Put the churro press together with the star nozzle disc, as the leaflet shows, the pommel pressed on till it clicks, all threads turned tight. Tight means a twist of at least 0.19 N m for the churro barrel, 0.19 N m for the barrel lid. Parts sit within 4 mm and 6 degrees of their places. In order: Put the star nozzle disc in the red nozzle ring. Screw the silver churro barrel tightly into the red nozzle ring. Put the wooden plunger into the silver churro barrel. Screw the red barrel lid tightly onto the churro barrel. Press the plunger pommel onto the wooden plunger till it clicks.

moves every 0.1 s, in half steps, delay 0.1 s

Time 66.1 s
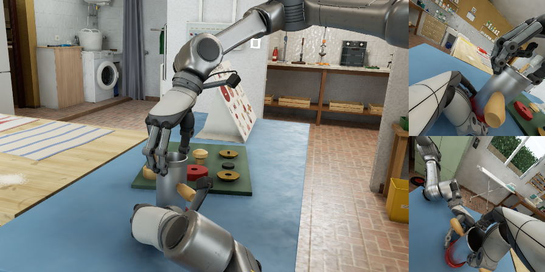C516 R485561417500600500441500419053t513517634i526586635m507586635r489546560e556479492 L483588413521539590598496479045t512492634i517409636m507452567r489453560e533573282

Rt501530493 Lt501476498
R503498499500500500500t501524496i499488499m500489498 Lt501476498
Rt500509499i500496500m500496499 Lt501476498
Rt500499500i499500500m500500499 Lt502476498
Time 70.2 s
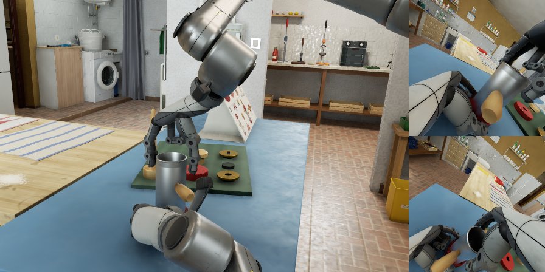C516 R485562416501600501409501542073t511507634i526595636m507596636r489543571e537461467 L483588413521539590598496479046t512492634i516409636m507452567r489453560e534573282

R503496502497396501500 Lt502476498
R502496501496430502500e535490532 Lt502476498
R500496500496474502500 Lt502476498
Lt502476498
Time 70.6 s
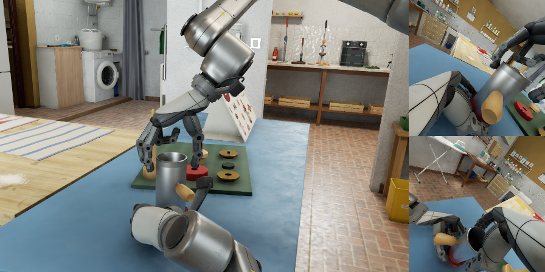C516 R485561417500600501402501482073t511507634i526595636m507596636r489543571e548458478 L483588413521539590598496479046t512492634i516409636m507452567r489453560e534573282

Lt502476498
Rt500501500i500501500m500499500 Lt502476498
R503498499500500500500t501505500i500497500m500495500 Lt502476498
Lt502476498
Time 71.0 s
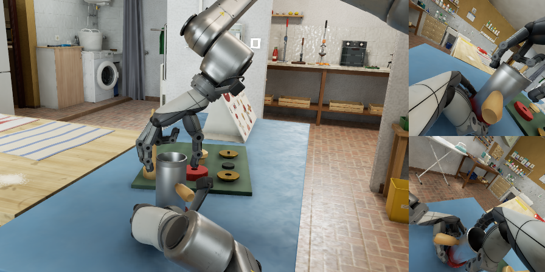C516 R485561417500600500402500482071t512508634i526595636m507594636r489543571e548457478 L483588413521539590598496479046t512492634i516409636m507452567r489453560e534573282

Rt501505500m500495500 Lt502476498
Rt501505500i500496500m500495500 Lt501476498
Rm500495500 Lt501476498
Rt501504500i500496500m500495500 Lt501476498
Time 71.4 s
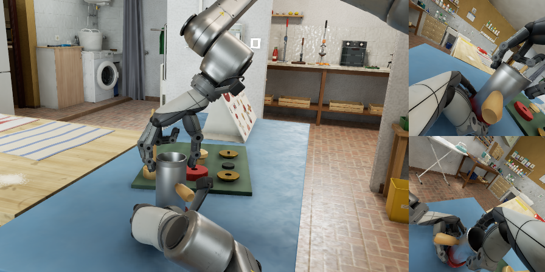C516 R485561417501600500402501482059t513514634i526590636m507589636r489543571e548457478 L483588413521539590598496479046t512492634i516409636m507452567r489453560e534573282

Rt501504500i500496499m500500499 Lt501476498
Ri500495499 Lt501476498
Rt500502500i499499500m500497499 Lt501476498
R503500499t501513499i499494500m499491499r500500498 Lt501476498
R503502499t502523496i499489499m499486498r500500497 Lt501476498
R503504499t502528494i499486498m499485497r500500497 Lt501476498
Rt502527494r500500497 Lt501476498
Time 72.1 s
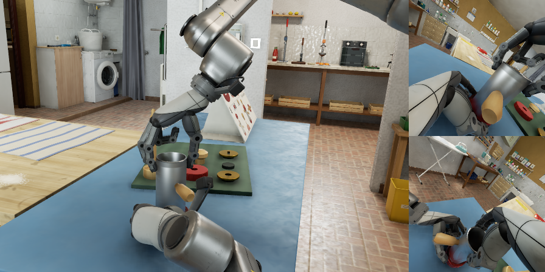C516 R485562417500600500402500482053t513518634i526587635m507586635r489543569e548457478 L483588413521539590598496479046t512492634i516409636m507452567r489453560e534573282

R504504498t502529493i498485498m500484496r500500497 Lt501476498
Rt502528493r500500497 Lt501476498
R503504499500502500500t502528493r500501497 Lt501476498
R503504499500530500500t502528494i499485498m500484497r500501497 Lt501476498
R504504498500568500500t501528494r500501497 Lt501476498
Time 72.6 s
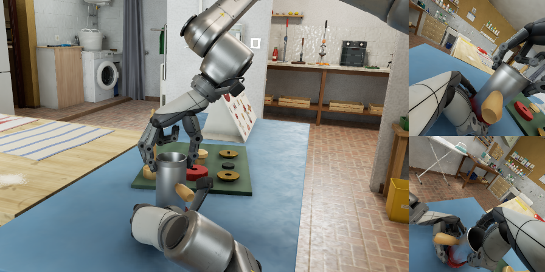C516 R485562417500600500401500483053t513518634i526587635m507586635r489544565e548458478 L483588413521539590598496479046t512492634i516409635m507452567r489453560e534573282

R502504497500588500500t501528494r500501497 Lt501476498
R502504497500592500500t501529494 Lt501476498
R501504498501594498500t501529494r500501498 Lt500476498
R501502498501594498500t501529493r500502499 Lt500476498
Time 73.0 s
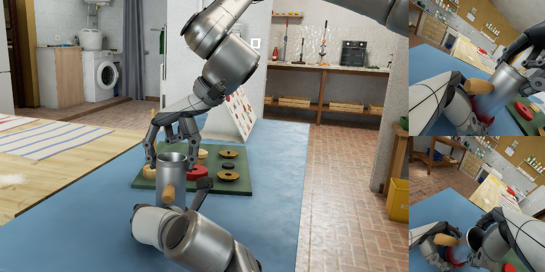C516 R485562416500600499408501539053t513517634i526587635m507586635r489545561e540462472 L483588413521539590598496479045t512492634i516409635m507452567r489453560e534573282

R501502498503594499500t501530493 Lt500476498
R503504499503592499500t501530493m499486497 Lt500476498
R503504499501592498500t501530494 Lt500476498
R503504499500590500500t501530493 Lt500476498
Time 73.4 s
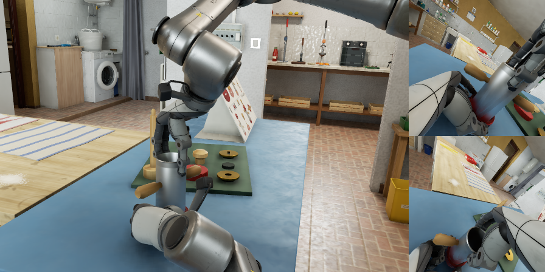C516 R485562416500600499454501589053t513517634i526586635m507585635r489547560e530467460 L483588413521539590598496479045t512492634i516409636m507452567r489453560e534573282

R503504499502562501500t501530493 Lt500476498
R503504499501526498500t501530493 Lt500476498
Rt501530493m500486497 Lt500476498
Rt501530493 Lt500476498
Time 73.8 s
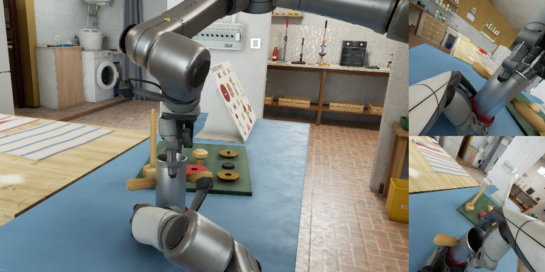C516 R485562416500600499497501600053t513517634i526586635m507585635r489547560e526472454 L483588413521539590598496479045t512492634i516409636m507452567r489453560e534573282

Rt501530493 Lt500476498
R503506502502512501500t501530493 Lt500476498
R503508502500526500500t501530493 Lt500476498
R502508501500534500500t501530493 Lt500476498
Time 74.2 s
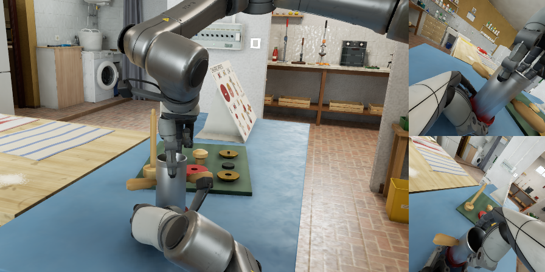C516 R485562416500600500503500600053t513517634i526586635m507585635r489547560e525473454 L483588413521539590598496479045t512492634i516409636m507452567r489453560e534573282

R502510501500536500500t501530493 Lt500477498
R502510501500536500500t501530493 Lt500476498
R503512499500536500500t501530493 Lt500477498
R504512500500528500500t501530493 Lt500477498
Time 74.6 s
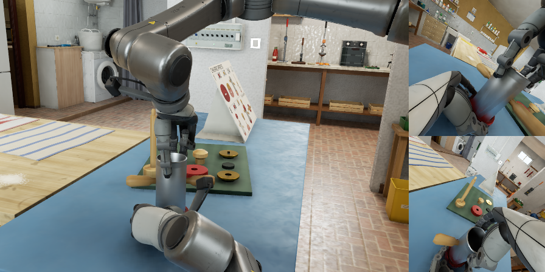C516 R485562416500600499526501597053t513517634i526586635m507585635r489547560e524476452 L483588413521539590598496479045t512492634i516409636m507452567r489453560e534573282

R503510502500518500500t501530493 Lt500477498
R502498501500500500500t501530493 Lt500476498
Rt501530493 Lt500476498
Rt501530493 Lt499476498
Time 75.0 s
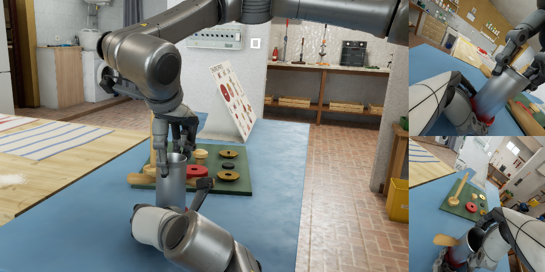C516 R485562416500600499536501593053t513517634i526586635m507585635r489547560e524477452 L483588413521539590598496479045t512492634i516409635m507452567r489453560e534573282

R503500499t501530493 Lt499476498i502522498
Rt501530493 Lt499476497
Rt501530493 Lt499476497
R503504499500508500500t501530493 Lt499476497i502522497
R503508499500522500500t501530493 Lt499477497
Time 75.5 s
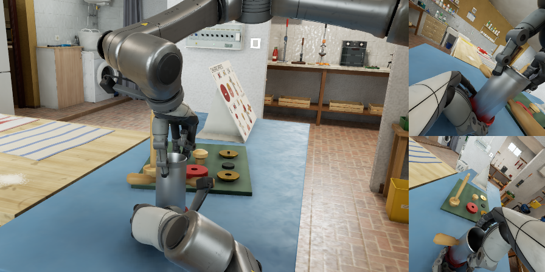C516 R485562416500600500537501593053t513517634i526586635m507585635r489547560e524477452 L483588413521539590598496479045t512492634i516409636m507452567r489453560e534573282

R502512501500532500500t500530493 Lt499477498
R502516501500536500500t500530493 Lt499477498
R503498499500488500500t500530493 Lt499477498
Rt502530494 Lt499477498
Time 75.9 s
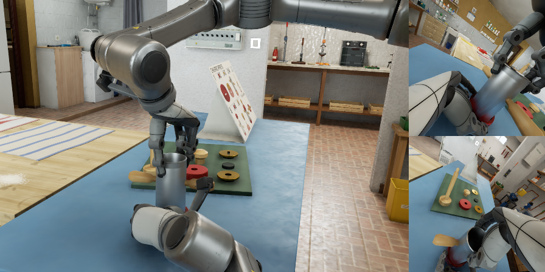C516 R485562416500600499548501588053t513517634i526586635m507585635r489547560e524479451 L483588413521539590598496479045t512492634i516409635m507452567r489453560e534573282

Rt502529493m500485496 L503498499t499476498
Rt502530493 Lt500476498
Rt502529493 Lt499476498
R503502499500506500500t502530493 Lt499476498
R503506499500516500500t502529493 Lt499476498
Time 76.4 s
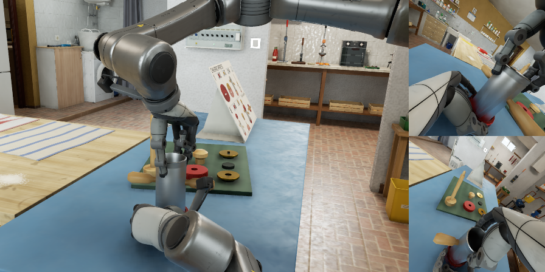C516 R485562416500600500545500589053t513517634i526586635m507585635r489547560e524479451 L483588413521539590598496479045t512492634i516409635m507452567r489453560e534573282

R503510499500526500500t502529493 Lt499476498
R502510501500530500500t502529493 Lt499477498
R500510500500530500500t502530494 Lt499477498
R500510500500530500500t502530494 Lt499477498
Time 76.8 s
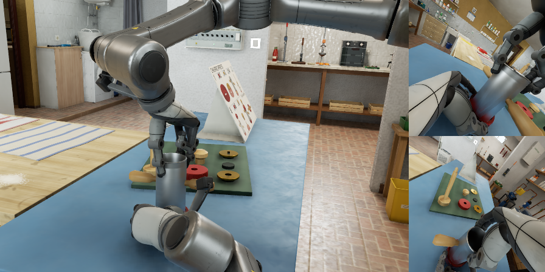C516 R485562416500600500558500581053t513517633i527586635m507585635r489547560e523481451 L483588413521539590598496479045t512492634i517409635m507452567r489453560e534573282

R502510501500528500500t502530494 Lt499477498
R502512501500520500500t502530494 Lt499477498
R502512501500514500500t502530494 Lt499477498
R502510501500514500500t502530494m499486497 Lt500477498
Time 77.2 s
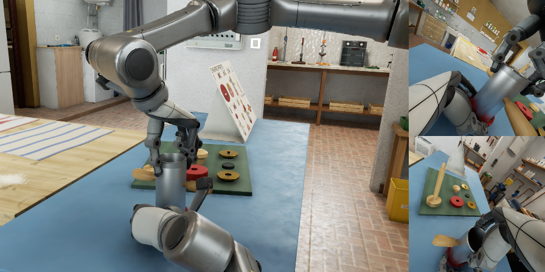C516 R485562416500600500571500570053t513517634i527585635m507585635r489547560e523483451 L483588413521539590598496478045t512491634i517409635m507452567r489453560e533573282

R500510500500514500500t502530494 Lt499477498
R502500501500500500500t502530494 L502500501500500500500t499477498
Rt502530494 Lt499477498
Rt502530494 L502498501t499477498
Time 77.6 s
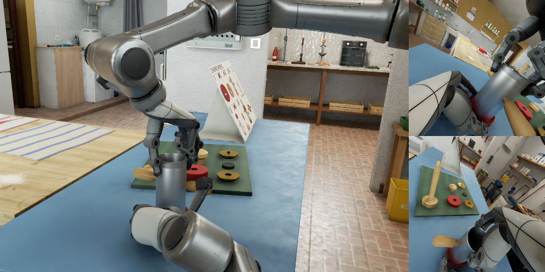C516 R485562416500600500573500568053t513517634i527586635m507585635r489547560e523484451 L483588413522539590597496478045t512491634i517409635m507452567r489453560e533572282

Rt502530494 Lt499477498
Rt502530493 Lt499477498
R502498501500500500500t502530493 Lt499477498
Rt502530493 Lt499477498
Rt502530493 Lt499477498
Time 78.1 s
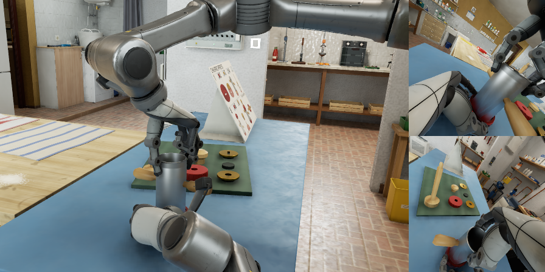C516 R485562416500600500573500568053t513517634i527586635m507586635r489547560e523483452 L483588413522539590597496478045t512491634i517409635m507452567r489453560e533572282

Rt502530493 Lt499477498
Rt502529493 Lt499477498
Rt501515498i499493500m500492499 Lt500477498
Rt500499500i500499500m500499500 Lt500477498
Ri500501500m500501500 Lt500477498
R503500499 Lt500477498
Rt500501500i500501500m500501500 Lt500477498
Rt500499500i500501500m500501500 Lt500477498
Rt499495500i500505500m500505500 Lt500477498
Rt499491500i499508500m500508500r500498505 Lt500477498
Lt500477498
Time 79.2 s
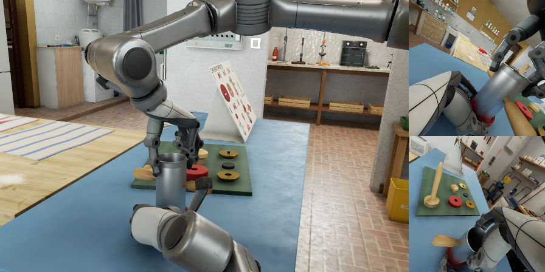C516 R485562416500600500573500568062t512512634i527591635m507590635r489547560e523484451 L483588413522539590598496478045t512491634i517409635m507452567r489453560e533572282

Rt499496500i499503500r500499506 Lt500477498
Rm500501500r500499506 Lt500477498
Rr500499505 Lt500477498
R503484502r500499504e499486495 Lt500477498
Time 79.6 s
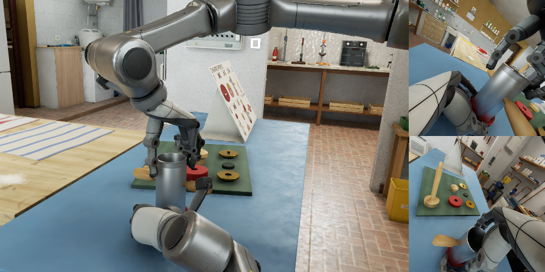C516 R485562416500600500573500568073t511506634i526596635m507596635r489545568e523484451 L483588413522539590598496478045t512491634i517409635m507452567r489453560e533572282

R501456505r500499502e504468500 Lt500477498
R499442513504492505500e509458505 Lt500477498
R500450523508480510500 Lt500477498
R501458533511472513500 Lt500477498
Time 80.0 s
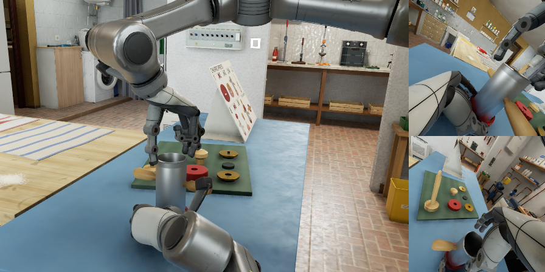C516 R484555418498600501572500570073t511506634i526595635m507596635r489543571e524477452 L483588413522539590598496478045t512491634i517409635m507452567r489453560e533573282

R501462538511470513500 Lt500477498
R500464539511470513500 Lt500477498
R498464538510470515500 Lt500477498
R498464538509470517500 Lt500477498
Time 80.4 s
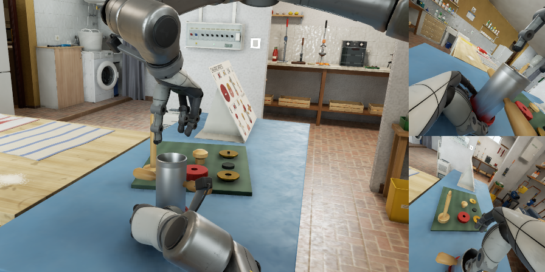C516 R483546427486599507552501585073t511506634i526595635m507596635r489543571e531465459 L483588413522539590598496478045t512491634i517409635m507452567r489453560e533573282

R502466540509472517500 Lt500477498
R501468542506472517500 Lt500477498
R500470544506470517500 Lt500477498
R499472546506470517500 Lt500477498
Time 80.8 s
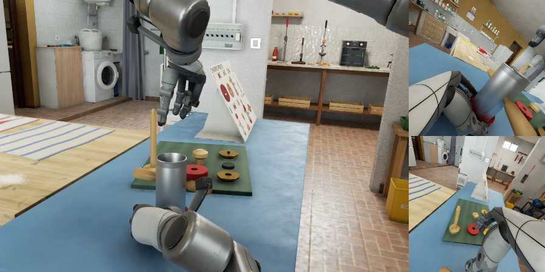C516 R482539436471595507532502595073t511506634i526595635m507596635r489543571e539457468 L483588413522539590598496478045t512491634i517409635m507452567r489453560e533573282

R500476548503470518500 Lt500477498
R498484550503470518500 Lt500477498
R499494553503472518500 Lt500477498
R499502553501472519500 Lt500477498
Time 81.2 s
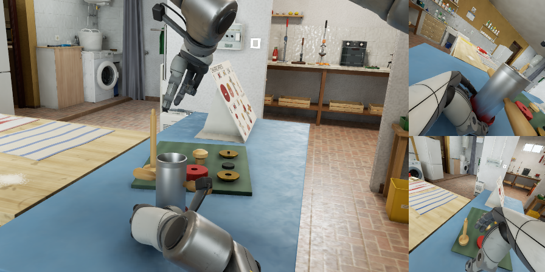C516 R480535446458591502509502600073t511506634i526595635m507596635r489543571e551454480 L483588413522539590598496478045t512491634i517409635m507452567r489453560e533572282

R499508553498470520500 Lt500477498
R499514553498470520500e565510552 Lt500477498
R499516553496470519500e565516547 Lt500477498
R497516552496470519500 Lt500477498
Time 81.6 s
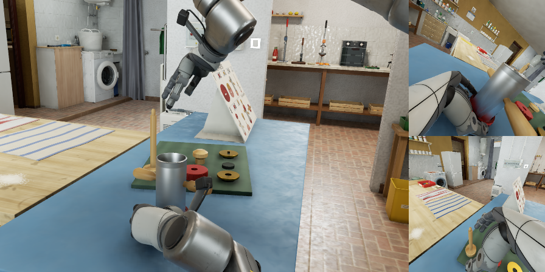C516 R479537456447585492489503599073t511506634i526595635m507596635r489543571e562456489 L483588413522539590598496478045t512491634i517409635m507452567r489453560e533572282

R496518554494470518500 Lt500477498
R497520552494470518500 Lt500477498
R497518549492472518500 Lt500477498
R497516545490472517500 Lt500477498
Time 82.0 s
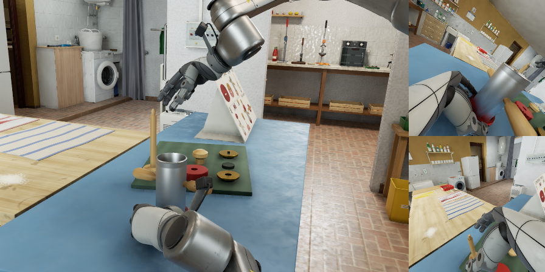C516 R478541467441577476466503594073t511506634i526595635m507596635r489543571e578461499 L483588413522539590598496478045t512491634i517409635m507452567r489453560e533572282

R497514540490470517500 Lt500477498
R499512534490470517500 Lt500477498
R499510530488472516500 Lt500477498
R501506519491478511500 Lt501477498
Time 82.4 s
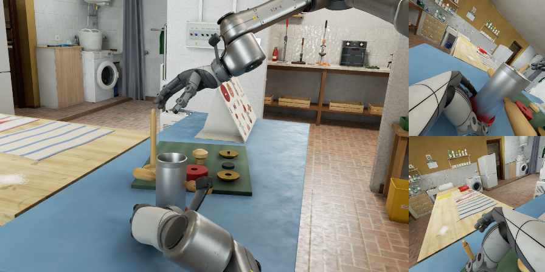C516 R477544475440567457445504584073t511506634i526595635m507596635r489543571e590466504 L483588413522539590598496478045t512491634i517409635m507452567r489453560e533572282

R502502508 Lt501477498
R502498501498498503500 Lt501477498
R501498498499500502500 Lt501477498
Lt501477498
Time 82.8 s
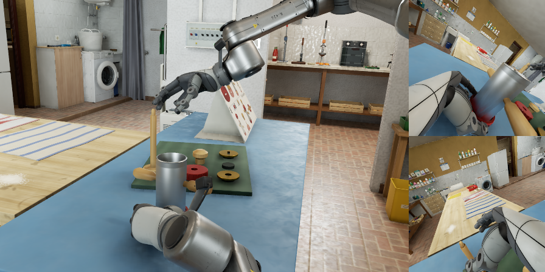C516 R477545477441562448437504577073t511506634i526595635m507596635r489543571e593468505 L483588413522539590598496478045t512491634i517409635m507452567r489453560e533573282

Lt501477498
Ri500501500m500499500 Lt501477498
Rt499496501i497505501m499486496 Lt501477498
Rt498490501i494511501m498464480 Lt501477498
Rt498486499i493514499m499457460 Lt501477498
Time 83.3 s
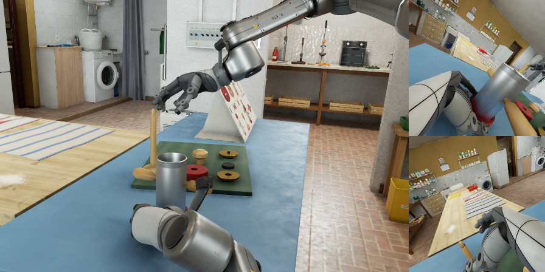C516 R477545478441562448437505577073t511504635i524599636m506587633r489543571e593468505 L483588413522539590598496478045t512491634i517409635m507452567r489453560e533573282

Rt498488498i493510498m501468457 Lt501477498
Ri496505498m501486469 Lt501477498
Lt501477498
Rm500499493 Lt501477498
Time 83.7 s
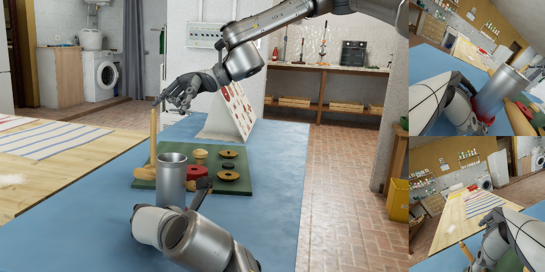C516 R477545478441562448437505577073t509490633i516612634m506547586r489543571e593468505 L483588413522539590598496478045t512491634i517409635m507452567r489453560e533573282

Rm500500495 Lt501477498
Lt501477498
Lt501477498
Lt501477498
Lt501477498
Lt501477498
Lt501477498
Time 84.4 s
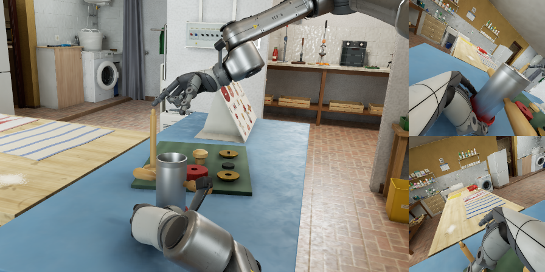C516 R477545478441562448437505577074t509489633i516612634m506547580r489543571e593468505 L483588413522539590598496478045t512491634i517409635m507452567r489453560e533573282

Lt501477498
Rt501504501i500494501 Lt501477498
R496502491t501507501i500491501 Lt501477498
R490508485t502510501i500489501 Lt501477498
R487514483t502510500i500490500 Lt501477498
R485516482t502510500i500490500 Lt501477498
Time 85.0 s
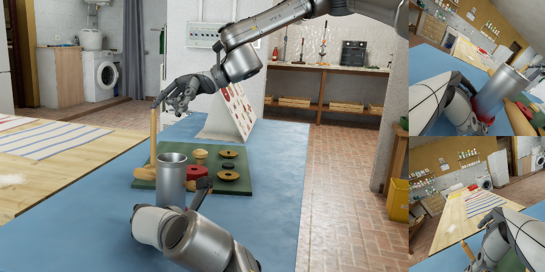C516 R475547475441562448437505577057t510500634i516600635m506547580r489543571e590469505 L483588413522539590598496478045t512491634i517409635m507452567r489453560e533573282

R485514482t502510500i500489500 Lt501477498
R487510483t502510500i500489500 Lt501477498
R490510485t502511500i500489500 Lt501477498
R490510485t502510500i500495500 Lt501477498
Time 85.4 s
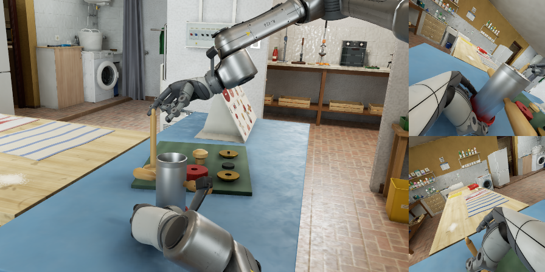C516 R471550472441562448437505577038t512512634i516586635m506547580r489543571e585472505 L483588413522539590598496478045t512491634i517409635m507452567r489453560e533573282

R491510488t501508500i500495500 Lt501477498
R493508489t500502500i501494500 Lt501477498
R495504493t500496500i500499500 Lt501477498
R499500495t500499500i500499500 Lt501477498
